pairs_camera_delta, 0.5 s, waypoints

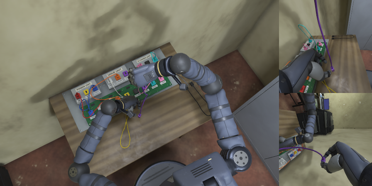R -26 -71 1071, -50 -24 83, -73 63 -26, 5, tips 15 32 124, 16 58 125, 6 45 62, -10 43 56, -22 42 51. L -14 92 1386, 30 54 79, -50 79 -35, 16, tips 15 -25 124, 15 -69 126, 6 -43 74, -10 -40 66, -22 -39 59. Base. Camera 1489, 3 -35 -94

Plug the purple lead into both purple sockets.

R: position x=+0 y=+0 z=+0 grip=-5 thumb thumb_x=+2 thumb_y=+16 thumb_z=-5 index index_x=+2 index_y=-15 index_z=-6 middle middle_x=+0 middle_y=+0 middle_z=+0 ring ring_x=+0 ring_y=+0 ring_z=+0 little little_x=+0 little_y=+0 little_z=+0 | L: position x=+13 y=+23 z=+32 rotation rx=-0.1 ry=-1.0 rz=-3.5 grip=-1 thumb thumb_x=+0 thumb_y=+0 thumb_z=+0 index index_x=+0 index_y=+0 index_z=+0 middle middle_x=+0 middle_y=+0 middle_z=+0 ring ring_x=+0 ring_y=+0 ring_z=+0 little little_x=+0 little_y=+0 little_z=+0 | base forward=+0 left=+0 turn_left=+0.0
